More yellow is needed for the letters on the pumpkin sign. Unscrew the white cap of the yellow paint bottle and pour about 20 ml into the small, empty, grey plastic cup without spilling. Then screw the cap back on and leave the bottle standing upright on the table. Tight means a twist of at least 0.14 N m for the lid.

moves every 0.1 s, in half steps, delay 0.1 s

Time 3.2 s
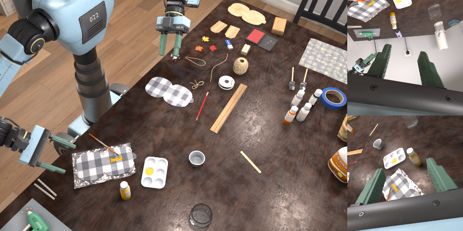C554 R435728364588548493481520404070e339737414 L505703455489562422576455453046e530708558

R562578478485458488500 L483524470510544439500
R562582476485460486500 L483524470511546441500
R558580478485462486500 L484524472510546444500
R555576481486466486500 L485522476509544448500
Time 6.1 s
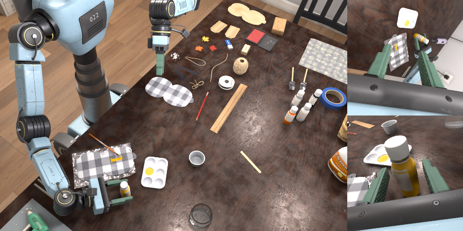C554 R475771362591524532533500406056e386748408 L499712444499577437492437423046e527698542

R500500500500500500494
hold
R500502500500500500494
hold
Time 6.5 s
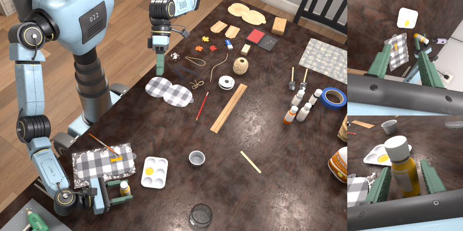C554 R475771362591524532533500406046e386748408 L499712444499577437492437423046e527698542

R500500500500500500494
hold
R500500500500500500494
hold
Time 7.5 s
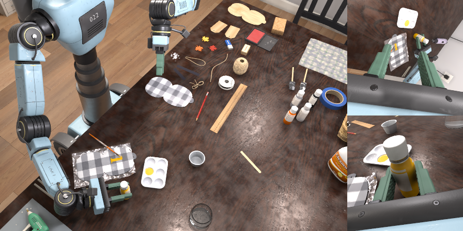C554 R475771362591524532533500406032e386748408 L499712444499577437492437423046e527698542

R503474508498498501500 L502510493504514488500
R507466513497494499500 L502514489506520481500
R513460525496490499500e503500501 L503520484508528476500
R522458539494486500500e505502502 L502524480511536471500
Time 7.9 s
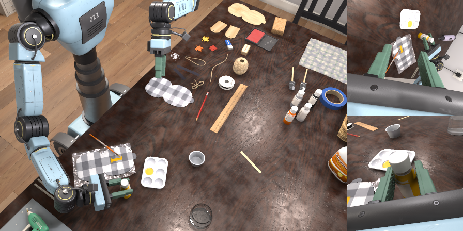C554 R476764365590525536537498407033e385748408 L500715441500580440471443423046e526697539

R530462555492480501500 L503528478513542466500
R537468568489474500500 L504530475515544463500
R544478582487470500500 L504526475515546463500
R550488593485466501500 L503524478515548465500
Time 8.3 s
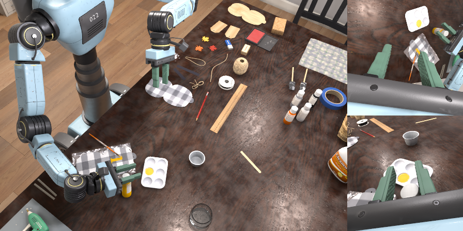C554 R484757379582529549553491416033e388748408 L500721436503586449435463434046e523694532

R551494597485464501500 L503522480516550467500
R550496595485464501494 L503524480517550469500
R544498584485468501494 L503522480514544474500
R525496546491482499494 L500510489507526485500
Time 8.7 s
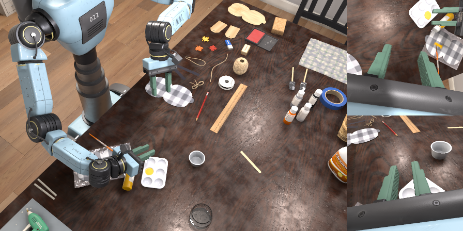C554 R493756397569535563571484431020e396747408 L501725432506590457412485456046e520692526

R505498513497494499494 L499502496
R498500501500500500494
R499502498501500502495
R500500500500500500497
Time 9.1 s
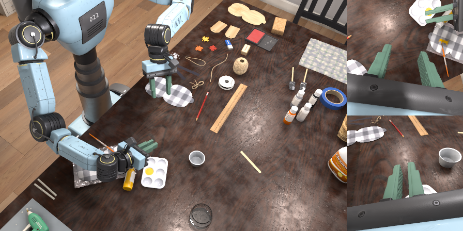C554 R495756401566537566574482435009e399747409 L501726431507590458408489462046e519691524

R500498500499500498497 L500500500500500500500
hold
R499500498498500501540
R497498497495500504540
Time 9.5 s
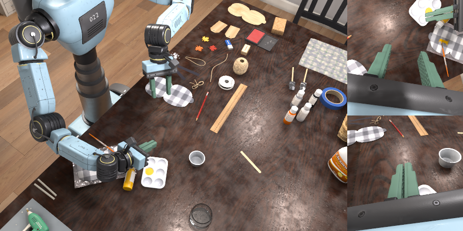C554 R495756400566537565574481436010e399747409 L501726431507590458408489462046e519691524

R494492494489500506540
R490488489482498509538
R485484482472496512500
R481482477464496517500
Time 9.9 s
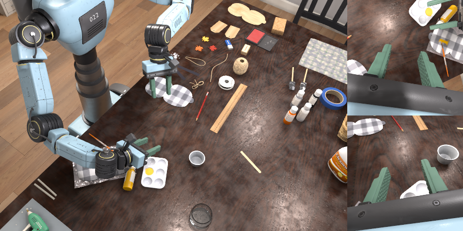C554 R493754399563547562576479438060e398745407 L501726431507590458408489462046e519691524

R476482473456494520500
R475482471453492523500
R472488468452492525500
R471496466451490528500
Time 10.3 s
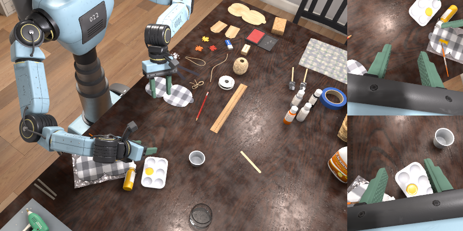C554 R488750392550576541583472452062e396734399 L501726431507590458408489462046e519691524

R468504464451488528500
R468512464453488529500
R468522464456486530500
R468530464456486532500
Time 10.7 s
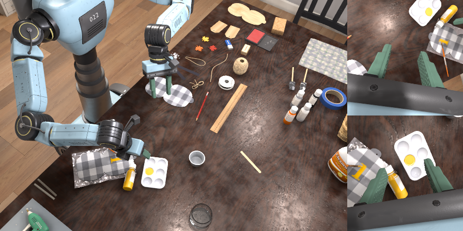C554 R482752385531593517591476467062e397728396 L501726431507590458408489462046e519691524

R469534466459486534500
R470536470463488532500e515496501
R476532473468488528500e512502504
R479528478474490522500
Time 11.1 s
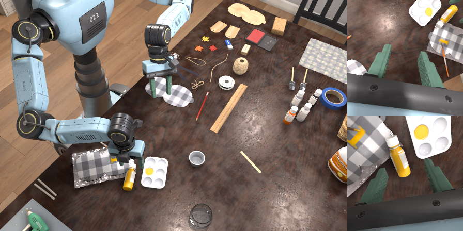C554 R475759378508599491598491481062e399725396 L501726431507590458408489462046e519691524

R486522484481494517500
R490516491487496511500
R496508495494498506500
R497502499
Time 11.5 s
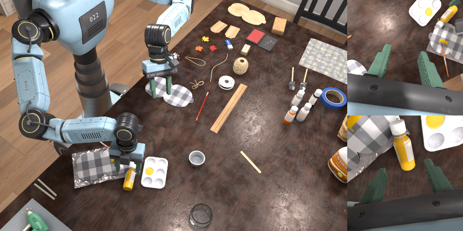C554 R472764375497597478599500486062e401725396 L501726431507590458408489462046e519691524

hold
hold
R500510500500500500494
R501522497
R503534497500500500496
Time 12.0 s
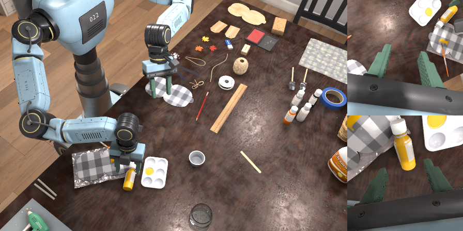C554 R472765375496597478599500486056e401725396 L501726431507590458408489462046e519691524

R502540495
R501542497
R499538498
R500534500
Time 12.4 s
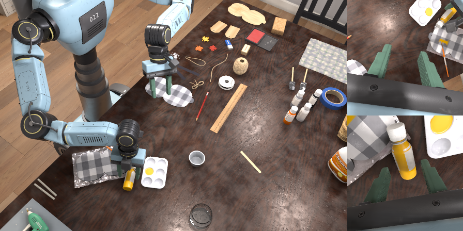C554 R473773374496597478599500486052e401728398 L501726431507590458408489462046e519691524

R500530500
R500524500
R500518500
hold
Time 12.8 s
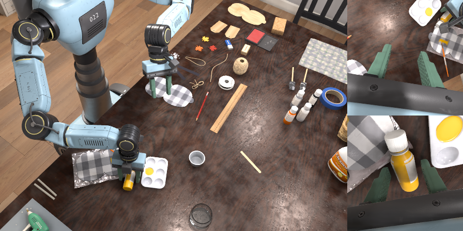C554 R473779374496597478599500486052e401730398 L501726431507590458408489462046e519691524

hold
hold
R500500500500500500494
hold
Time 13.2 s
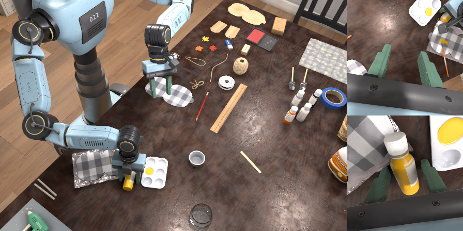C554 R473780374497597478599500486050e401730398 L501726431507590458408489462046e519691524

R500500500500500500494
R500500500500500500494
R500500500500500500494
R500500500500500500494
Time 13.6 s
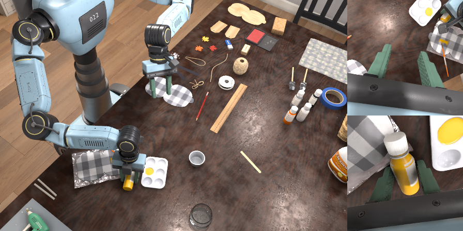C554 R473780374497597478599500486038e401730398 L501726431507590458408489462046e519691524

R500500500500500500494
R500500500500500500494
hold
hold
R500500500500500500494
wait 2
R500496500
R500488500
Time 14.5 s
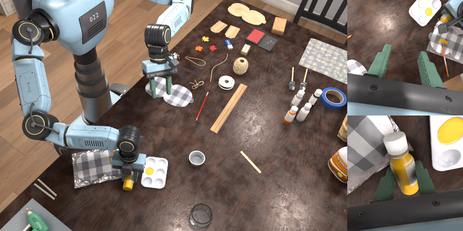C554 R473780374496597478599500486032e401730398 L501726431507590458408489462046e519691524

R500478500
R503468501501500497500
R506460506505502496500
R509454514510502492500
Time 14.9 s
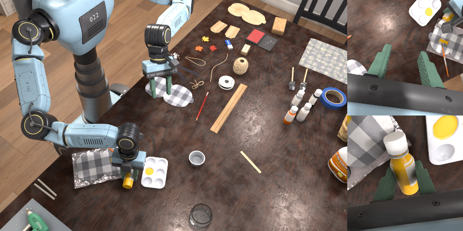C554 R474773375498598479599499486032e401728397 L501726431507590458408489462046e519691524

R517452524515502488500
R525452534522504484500
R535458545531506479500e506506504
R539464552536506475500
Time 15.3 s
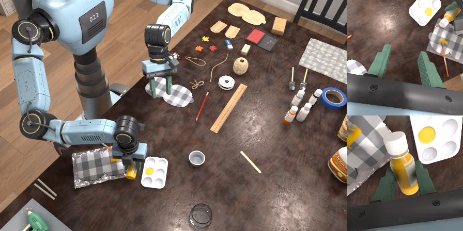C554 R479763382509599495598490482032e401727397 L501726431507590458408489462046e519691524

R541468557539508472500
R545470561541508471500
R545476561543506472500
R544480559543506472500
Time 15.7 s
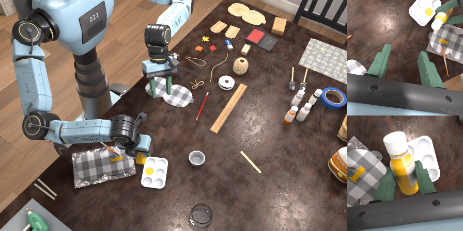C554 R487758393528594519594478474032e402729398 L501726431507590458408489462046e519691524

R542486559543506472500
R542488559544506474500e507542527
R542492559545504476500
R541498557545504476500
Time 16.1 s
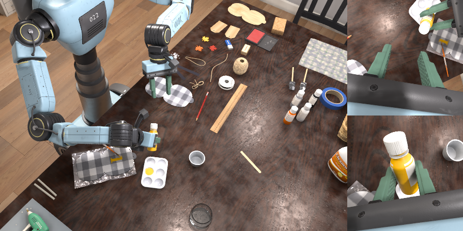C554 R496755405546576546587471461032e403736402 L501726431507590458408489462046e519691524

R538502553541504479500 L499504498501504497500
R534502548538502480500 L501506496502510495500
R529502541532502482500 L501510491507518491500
R521504531525502487500 L502514489510524486500
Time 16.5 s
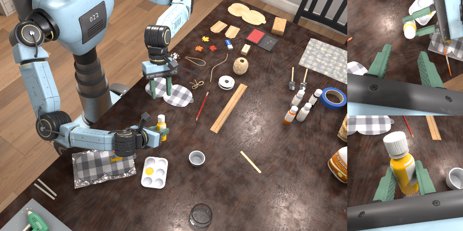C554 R504755416557551564582471451032e405745409 L501727431507591459406492467046e519691524

R514502521516500492500 L503520484511532483500
R508500512509500495500 L504524482512534481500
L505524483511532483500
R500502500502500499500 L504520486510528486500
